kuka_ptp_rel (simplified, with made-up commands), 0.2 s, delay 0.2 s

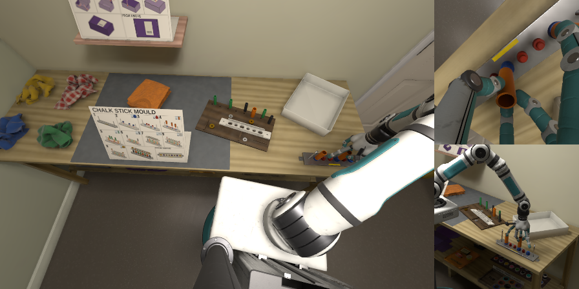R joints 41 45 100 0 35 -46, 465 -358 101, -1 0 -100, 100 8 -1, 17, tips 0 -17 146, 89 -29 145, 9 13 146, -9 14 146, -100 -32 140. Torso joints 770. Base. Head 12 64. Camera 3 197 895, 43 9 -90, 21 -98 0

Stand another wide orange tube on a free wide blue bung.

GRIP(2.8)
